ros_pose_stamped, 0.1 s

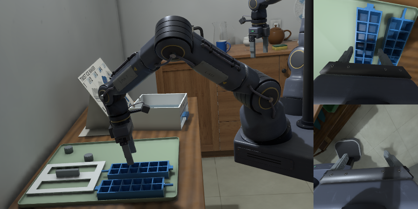R 347 -378 255, 0 0 -100, 0 -100 0, 110. L 389 442 78, -12 -9 -99, -64 77 0, 76. Base. Camera -455 1190 612, 65 -69 -31, -75 -66 -10
right_pose: {position: {x: 0.3468, y: -0.3783, z: 0.2554}, orientation: {x: -1.000, y: 0.000, z: 0.001, w: 0.001}}
right_gripper: {position: 0.1100}
left_pose: {position: {x: 0.3894, y: 0.4421, z: 0.0783}, orientation: {x: 0.337, y: -0.939, z: 0.025, w: 0.071}}
left_gripper: {position: 0.0764}
base: {forward: 0.0000, left: 0.0000, turn_left: 0.000}

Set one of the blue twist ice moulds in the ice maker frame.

right_pose: {position: {x: 0.3468, y: -0.3785, z: 0.2554}, orientation: {x: -1.000, y: 0.000, z: 0.000, w: 0.001}}
left_pose: {position: {x: 0.3909, y: 0.4431, z: 0.0756}, orientation: {x: 0.317, y: -0.946, z: 0.021, w: 0.068}}
